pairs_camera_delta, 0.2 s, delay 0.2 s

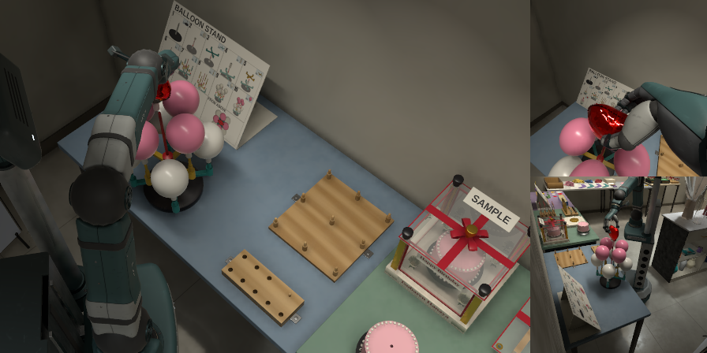R -267 -239 1548, -39 32 86, 60 -63 50, 47, tips 15 12 124, 21 73 125, 4 74 125. Base. Camera 1597, 1 -58 -82

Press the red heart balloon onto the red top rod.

position x=+0 y=+0 z=+1 rotation rx=-1.4 ry=+0.3 rz=-3.0 grip=-15 thumb thumb_x=+0 thumb_y=+17 thumb_z=-2 index index_x=+0 index_y=-9 index_z=-2 middle middle_x=+1 middle_y=-6 middle_z=-2 | base forward=+0 left=+0 turn_left=+0.0
